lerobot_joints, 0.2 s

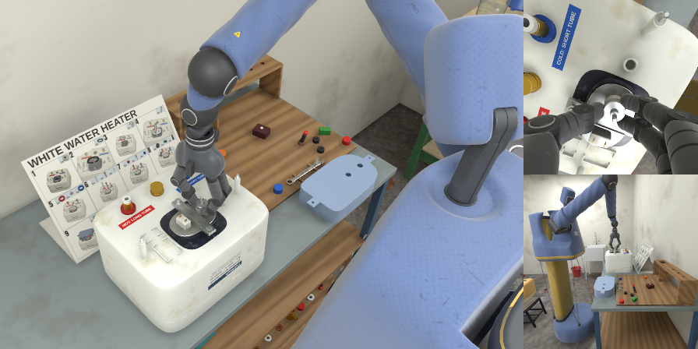R joints 122 14 -112 124 -61 18 -5, 552 64 253, -1 3 -100, -92 -40 0, 16, tips 0 -18 175, 15 21 177, -15 20 177. Torso joints 704. Base. Camera -84 528 1113, 50 -52 -70, -67 -74 7
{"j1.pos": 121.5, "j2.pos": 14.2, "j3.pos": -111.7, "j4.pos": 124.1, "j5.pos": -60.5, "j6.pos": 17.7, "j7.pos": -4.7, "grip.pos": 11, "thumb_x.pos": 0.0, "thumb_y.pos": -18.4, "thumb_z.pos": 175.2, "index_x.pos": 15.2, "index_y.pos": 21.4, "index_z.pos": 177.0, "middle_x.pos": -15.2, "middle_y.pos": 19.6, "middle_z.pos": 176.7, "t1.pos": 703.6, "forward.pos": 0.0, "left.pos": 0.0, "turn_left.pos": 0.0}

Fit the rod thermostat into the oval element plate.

{"j1.pos": 121.4, "j2.pos": 14.2, "j3.pos": -111.8, "j4.pos": 124.4, "j5.pos": -60.4, "j6.pos": 17.1, "j7.pos": -4.4, "grip.pos": 11, "thumb_x.pos": 0.0, "thumb_y.pos": -20.0, "thumb_z.pos": 175.2, "index_x.pos": 15.2, "index_y.pos": 21.9, "index_z.pos": 176.5, "middle_x.pos": -15.2, "middle_y.pos": 20.6, "middle_z.pos": 176.6, "t1.pos": 703.8, "forward.pos": 0.1, "left.pos": 0.0, "turn_left.pos": 0.0}
